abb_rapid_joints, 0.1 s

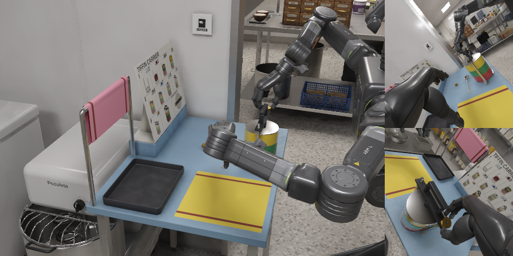R joints 124 50 -112 135 -108 59 -115, 378 -110 1019, 0 0 -100, 89 47 0, 30, tips 15 25 124, 24 69 126, 6 69 125, -10 40 66, -22 39 60. L joints 69 71 -62 94 144 -64 -71, 448 248 1029, 9 -49 -86, -15 85 -50, 96, tips 15 12 123, 21 -106 124, 4 -106 125, -13 -107 122, -28 -104 102. Torso joints 280. Base. Camera 234 1314 1642, 26 -85 -45, -96 -29 0
T_ROB_R: MoveAbsJ [124.4,49.6,-111.8,135.2,-107.5,58.6,-114.8], vmax, fine, tool0;
T_ROB_R: g_MoveTo 29.6;
T_ROB_R: Set_thumb [15.3,24.5,124.1];
T_ROB_R: Set_index [24.2,69.3,125.6];
T_ROB_R: Set_middle [6.0,69.0,124.8];
T_ROB_R: Set_ring [-9.8,40.2,65.9];
T_ROB_R: Set_little [-21.7,38.9,59.6];
T_ROB_L: MoveAbsJ [69.1,70.9,-62.1,94.5,143.8,-63.9,-70.9], vmax, fine, tool0;
T_ROB_L: g_MoveTo 96.0;
T_ROB_L: Set_thumb [15.0,12.0,123.1];
T_ROB_L: Set_index [21.1,-105.7,124.2];
T_ROB_L: Set_middle [4.0,-106.2,125.3];
T_ROB_L: Set_ring [-12.6,-106.9,121.5];
T_ROB_L: Set_little [-28.2,-104.4,102.2];
Set_torso [279.9];
Set_base [0.0,0.0,0.0];

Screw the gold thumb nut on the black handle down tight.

T_ROB_R: MoveAbsJ [124.0,50.6,-111.8,135.2,-107.4,57.0,-117.8], vmax, fine, tool0;
T_ROB_R: g_MoveTo 29.9;
T_ROB_R: Set_thumb [15.4,24.4,124.0];
T_ROB_R: Set_middle [5.9,69.0,124.8];
T_ROB_R: Set_ring [-9.8,40.3,65.4];
T_ROB_R: Set_little [-21.6,38.7,59.7];
